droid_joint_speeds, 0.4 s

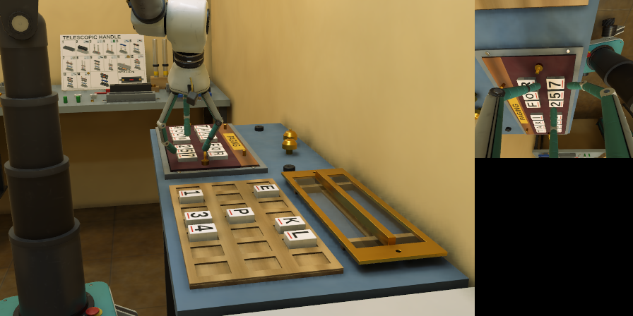R joints 33 70 -86 132 45 -45 -70, 322 -170 56, 8 39 -92, -76 62 20, 63, tips 0 -39 200, 34 18 200, -32 18 200. Torso joints 524. Base. Camera 26 -1263 360, 34 90 -29, 94 -35 0

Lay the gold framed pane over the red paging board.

[-0.16, 0.24, 0.22, 0.01, -0.27, -0.04, 1.22, 0.38, 0.000, -0.042, 0.000, 0.034, 0.024, 0.000, -0.040, 0.023, 0.000, 0.000, 0.000, 0.000, 0.000]
